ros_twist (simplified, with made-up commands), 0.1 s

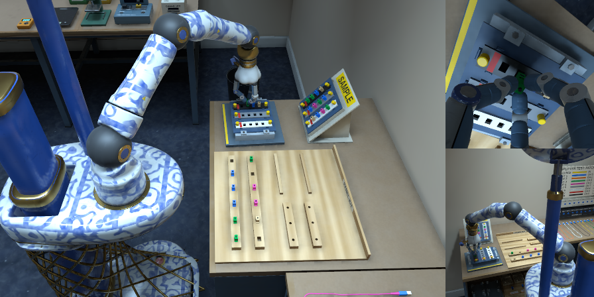R 446 434 85, 3 -1 -100, 100 5 3, 9, tips 0 -10 147, 12 7 147, -11 7 147. Base. Camera 349 -694 962, 0 70 -71, 100 -1 -1

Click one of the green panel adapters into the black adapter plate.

twist: {linear: {x: 0.002, y: -0.008, z: -0.009}, angular: {x: 0.14, y: 0.14, z: -0.09}}
gripper: {position: 0.000}
thumb: {thumb_x: 0.000, thumb_y: 0.000, thumb_z: 0.000}
index: {index_x: 0.000, index_y: 0.000, index_z: 0.000}
middle: {middle_x: 0.000, middle_y: 0.000, middle_z: 0.000}
cmd_vel: {linear: {x: 0.000, y: 0.000}, angular: {z: 0.00}}
